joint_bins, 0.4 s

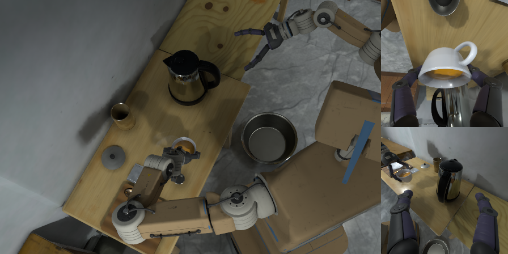R joints 71 21 -59 62 -53 17 137, 557 -18 269, 22 88 -42, 97 -24 0, 126, tips 0 -74 146, 0 74 147. L joints 73 75 -100 123 -39 -20 -3, 360 325 91, 38 -28 -88, 60 80 0, 78, tips 0 48 146, 0 -46 147. Torso joints 479. Base. Camera -113 408 1513, 36 -10 -93, -42 -90 -7

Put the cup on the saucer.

128 128 128 127 128 128 128 255 128 128 128 128 128 128 124 180 131 143 134 139 121 128 128 128 128 128 128 128 128 128 128 128
